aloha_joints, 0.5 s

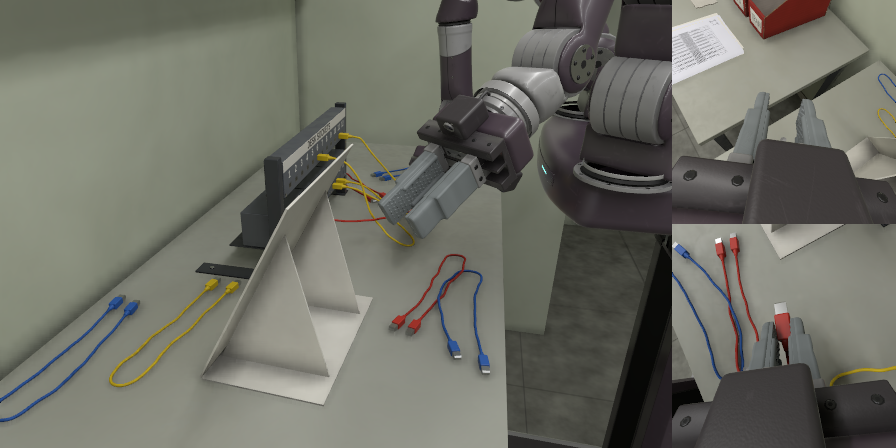R joints 1 32 37 117 -65 -47 -8, 367 -48 138, 25 65 -72, 93 -36 -1, 14. L joints 55 -3 24 132 -9 -31 4, 320 526 364, 55 64 -53, 76 -65 -1, 29. Torso joints 791. Base. Camera 263 987 563, 24 -88 -41, -97 -26 -1
[0.958, -0.046, 0.412, 2.303, -0.155, -0.542, 0.074, 0.31, 0.020, 0.564, 0.649, 2.037, -1.128, -0.814, -0.133, 0.14, 0.791, 0.000, 0.000, 0.000]

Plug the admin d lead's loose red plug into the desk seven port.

[0.958, -0.052, 0.437, 2.291, -0.154, -0.549, 0.072, 0.31, 0.067, 0.360, 0.568, 2.169, -0.802, -0.740, 0.046, 0.00, 0.794, 0.000, 0.000, 0.000]
